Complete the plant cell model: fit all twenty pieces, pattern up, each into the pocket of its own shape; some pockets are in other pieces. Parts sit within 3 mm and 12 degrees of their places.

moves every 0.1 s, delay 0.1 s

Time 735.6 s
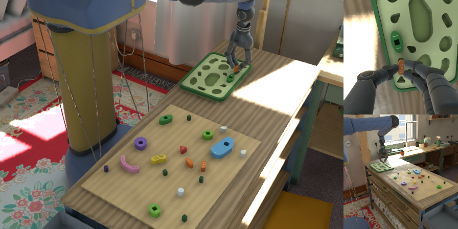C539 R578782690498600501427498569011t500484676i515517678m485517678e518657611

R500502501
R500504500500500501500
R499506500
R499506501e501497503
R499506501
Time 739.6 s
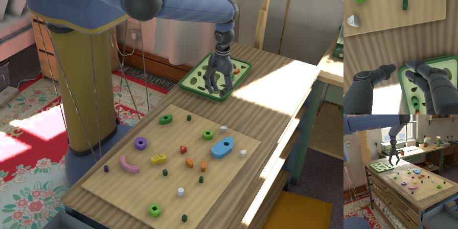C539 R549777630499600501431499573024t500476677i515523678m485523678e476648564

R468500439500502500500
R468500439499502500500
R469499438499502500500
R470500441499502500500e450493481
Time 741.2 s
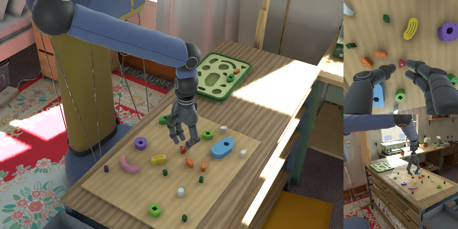C539 R514779557499600500436499577024t500476677i515523678m485523678e420646540

hold
hold
R500501501
R500506501500501500500
R500511502
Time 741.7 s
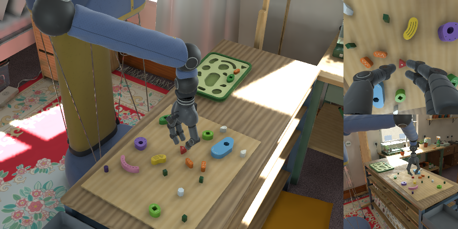C539 R514780557499600500436499577024t500476677i515523678m485523678e420646540

R499513502
R499513501
R499510501499501499500e500501500
R500507502
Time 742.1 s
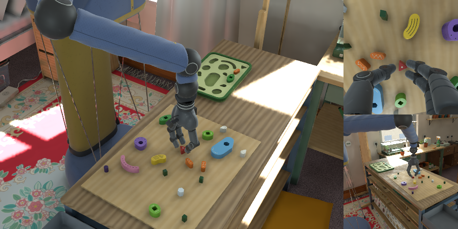C539 R514785557499600500437499577024t500476677i515523678m485523678e421649540

R500503502500500500500
hold
hold
Rt500505500i500495500m500495500
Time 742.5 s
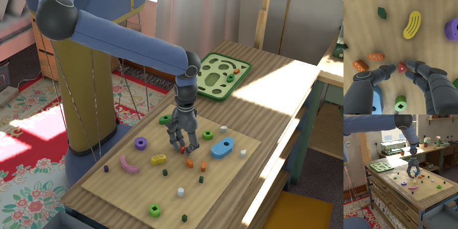C539 R514787558499600500437500578024t500476677i515523678m485523678e422649540

Rt500506500m500494500
Rt500506500i500495500
Rt500506500i500495500m500494500
Rt500506500i500495500m500494500
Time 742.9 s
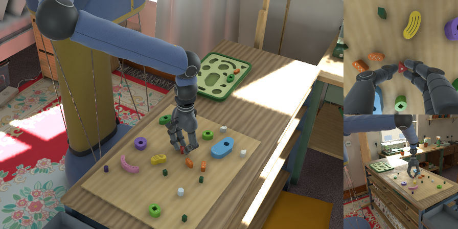C539 R514787558499600500437500578013t500482677i515518678m485517678e422649540

Rt500506500i500495500m500494500
Rt500501500i500494500m500499500
Rt500500499i500494499m500500499
Ri500493499
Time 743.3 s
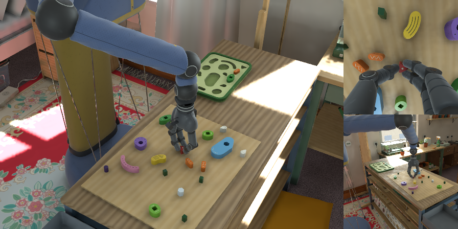C539 R514787558499600500437500578007t500485678i515514679m485514679e422649540

Rt500505498i500497499m500496499
Rt500509497i500496498m500494498
Rt500511496i500496497m500493498
Rt500509497i500494497m500494498
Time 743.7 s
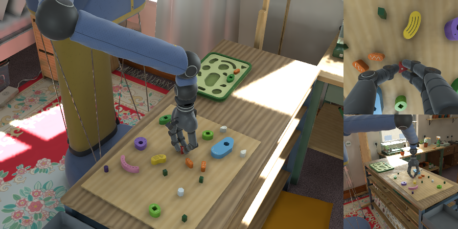C539 R514787558499600500437500578005t500485677i515513679m485513678e422649540

hold
hold
R500492501
R501484503
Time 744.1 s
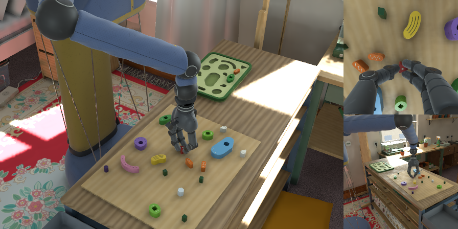C539 R514786558499600500437499578005t500486677i515513678m485513678e422649540

R504479510500499500500
R508480518500498500500
R515484528499495500500e516486505
R520490538500490500500e527487508
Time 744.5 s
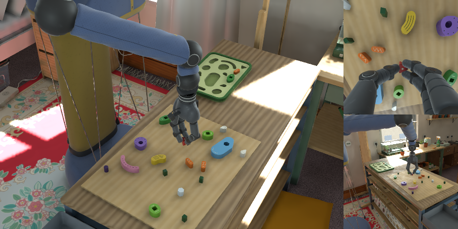C539 R517778562500600500435500576005t500486677i515513678m485513678e422646540

R525496547500485501500
R528499553500481501500
R529500557500478500500
R530500559500477500500e547493518
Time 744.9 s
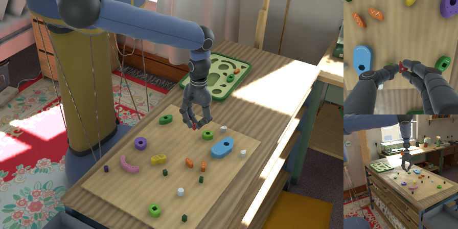C539 R527776583499600499419500559005t500486677i515513678m485513678e437643545

R530500560500477500500e549491521
R531500561500476500500e550493524
R531501560500476500500e550495527
R531501561500476500500e550496530
